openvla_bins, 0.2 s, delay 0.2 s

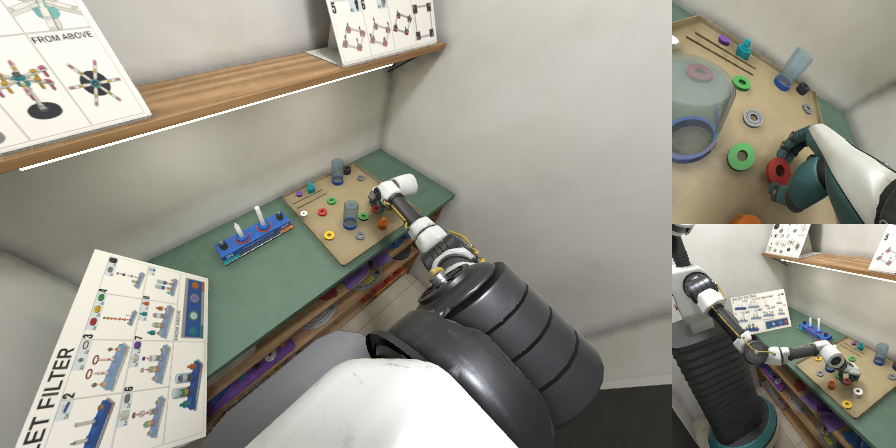R 171 -69 943, 0 64 77, -35 -72 60, 34, tips 15 21 124, 24 71 125, 6 70 125, -10 40 62, -21 39 56. Base. Head -38 50. Camera 720, 0 -64 -77

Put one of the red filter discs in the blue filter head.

105 110 106 129 120 119 52 128 128 128 128 128 128 128 128 128 128 129 126 128 128 128 128 128 128 128 128
